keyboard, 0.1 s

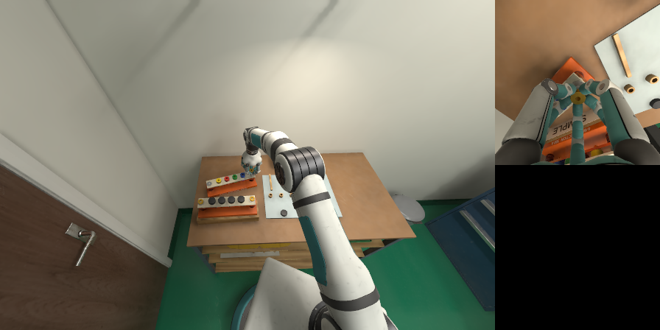R 24 775 622, 0 100 0, 10 0 -100, 21, tips 0 -18 146, 18 -6 146, 12 15 146, -10 15 146, -17 -5 146. Base. Camera 1738, 0 76 65, 100 0 0

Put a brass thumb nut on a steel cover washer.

> f1 x14
